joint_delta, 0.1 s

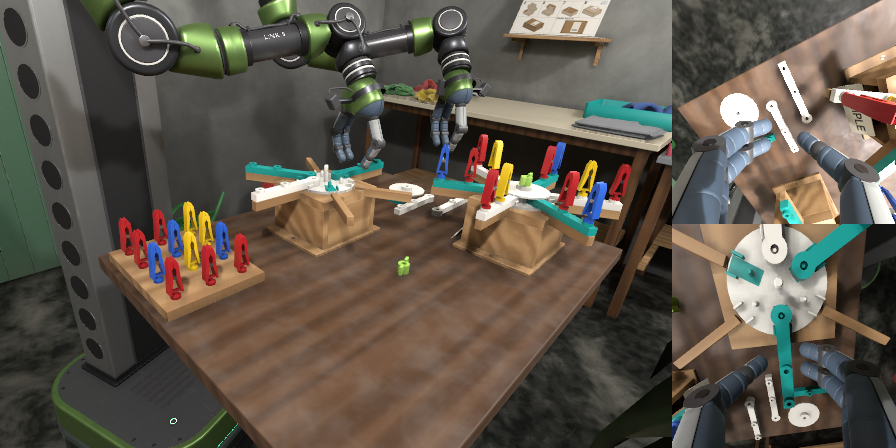R joints -52 19 82 -34 -87 -112, 443 155 125, -6 2 -100, -95 31 6, 35, tips 0 -26 145, 12 25 147, -12 25 147. L joints 22 17 87 36 -89 114, 577 353 139, -2 2 -100, 67 -74 -3, 27, tips 0 23 146, 12 -22 147, -12 -22 147. Torso joints 684. Base. Camera 770 -590 354, -40 82 -42, 89 46 5

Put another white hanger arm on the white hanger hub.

R541467590508481426501t500500500i500501500m500501500 L499520505456547614501t500500500i500500500m500500500 B500500500
